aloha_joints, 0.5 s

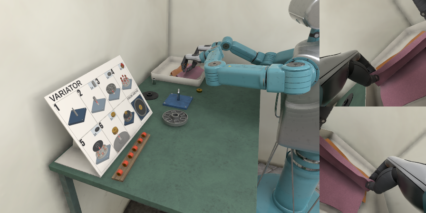R joints 71 21 -36 75 28 -51 17, 780 -167 71, 44 11 -89, 87 22 45, 0, tips 16 33 124, 18 46 124, 5 45 124. L joints 94 6 -83 73 14 -83 84, 730 28 72, 43 11 -90, -87 -22 -44, 0, tips 14 -36 124, 18 -47 125, 4 -44 124. Torso joints 159. Base. Camera -22 1084 565, 58 -64 -50, -74 -67 0
[1.639, 0.098, -1.445, 1.272, 0.246, -1.443, 1.459, 0.00, 0.014, -0.036, 0.124, 0.018, -0.047, 0.125, 0.004, -0.044, 0.124, 1.233, 0.367, -0.621, 1.314, 0.494, -0.891, 0.291, 0.00, 0.016, 0.033, 0.124, 0.018, 0.046, 0.124, 0.005, 0.045, 0.124, 0.159, 0.000, 0.000, 0.000]

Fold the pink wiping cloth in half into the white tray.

[1.616, 0.104, -1.438, 1.296, 0.259, -1.460, 1.462, 0.00, 0.017, -0.049, 0.119, 0.020, -0.037, 0.120, 0.004, -0.041, 0.123, 1.213, 0.383, -0.623, 1.336, 0.519, -0.920, 0.284, 0.00, 0.017, 0.046, 0.119, 0.019, 0.036, 0.120, 0.004, 0.041, 0.123, 0.159, 0.000, 0.000, 0.000]
